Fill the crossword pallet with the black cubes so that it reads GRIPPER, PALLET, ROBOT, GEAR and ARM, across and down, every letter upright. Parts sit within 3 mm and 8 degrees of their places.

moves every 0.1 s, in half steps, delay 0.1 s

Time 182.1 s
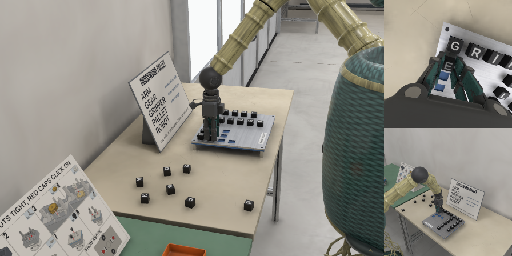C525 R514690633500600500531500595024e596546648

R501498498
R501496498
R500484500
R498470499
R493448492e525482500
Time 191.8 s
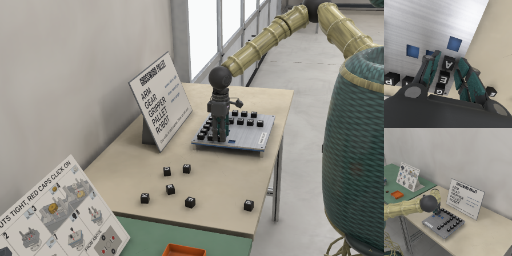C525 R522689630500600500468500405042e621580677

R485432476500510500500
R466450453500518500500
R449476425500526500500e427470468
R436494407501532498500e402476459
R432498398498532499500e393478450
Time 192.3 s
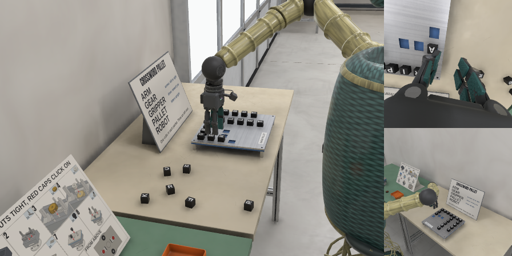C525 R514677617500600500453500412042e614573672

R431500395498532499500e391480444
R430500394500532500500e394482439
R430500394499532502500e398482432
R430502394499534502500e402488429
R430504394499534502500e404494426
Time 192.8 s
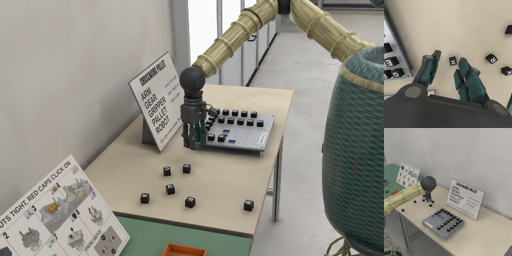C525 R495677589501600500429501430042e584567656

R430512397499532502500e408500421
R436530407499532502500e413510424
R444546418499532502500e420520430
R455554435499532502500e434524442
R469554456499530502500
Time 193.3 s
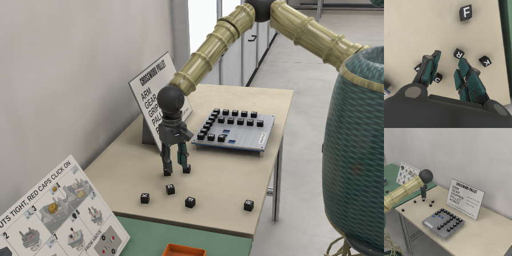C525 R478684563500600500411501455042e559568635

R483544477499522502500
R494532490499512502500
R496518498
R497508501500502500500
hold
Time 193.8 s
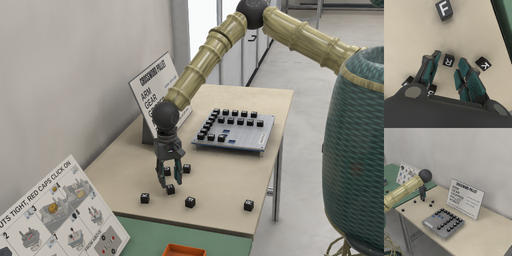C525 R474693559500600500405500468042e551573627

hold
R502500501
hold
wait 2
R499508502
R499518502500502500500
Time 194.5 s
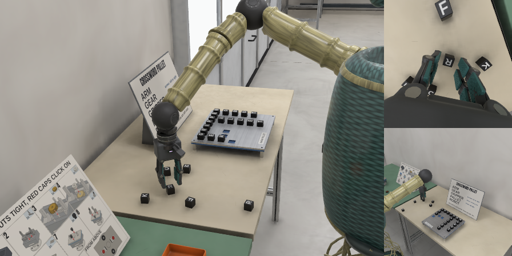C525 R474694559500600500405500469042e551573627

R497524501
R498524499
R501518498e495514502
R501510498
hold
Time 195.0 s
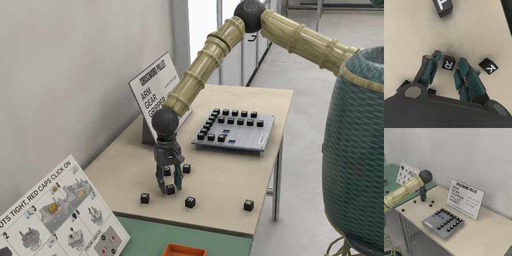C525 R474699559500600500405500469042e549576627

R500500500
hold
hold
R500500500500500500460
R500500500500500500460
R500500500500500500461
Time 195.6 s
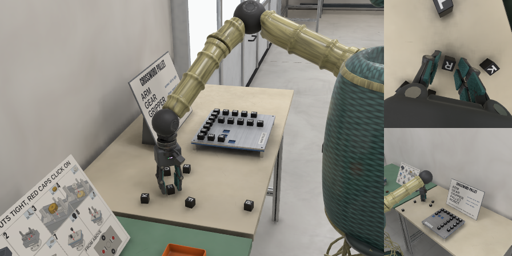C525 R474700559500600500405500469039e549576627

hold
hold
R501498498
R501490498
R500474500
R504448505500498500500
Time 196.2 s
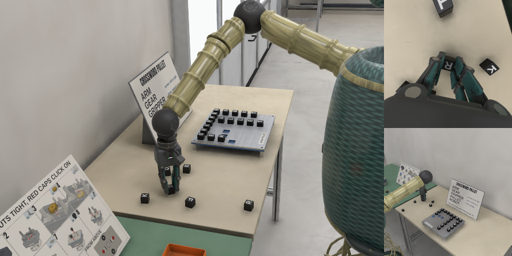C525 R474699559500600500405500469024e549576627

R511418513500494500500e536460522
R527408530500488500500e554456538
R547420552500478500500e570462556
R563448572500472500500e580474570
R574476587499470497500e586490578
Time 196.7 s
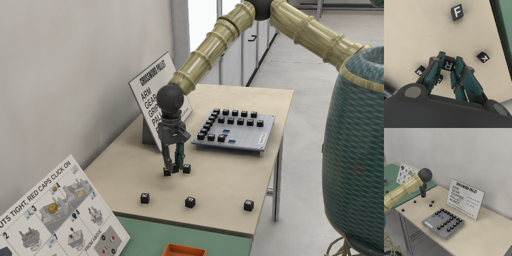C525 R479680565499600500408499460024e561565635

R579494594501470498500e589502579
R581502595501468498500e594508580
R582502594501468498500e596510574
R582500594501468498500e602512568
R582500594501468498500e608514565
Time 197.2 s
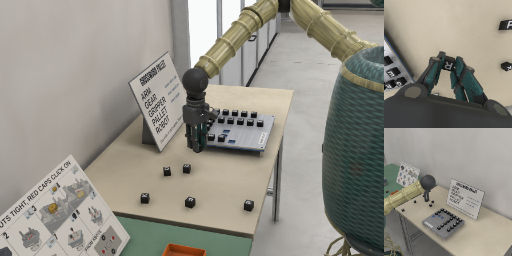C525 R500676590499600500423499436024e586565656

R581502595501468498500e610518561
R580504593501468498500e611522555
R575508588501470498500e608526549
R567516579503470499500e595528539
R556526564503468499500e574530531
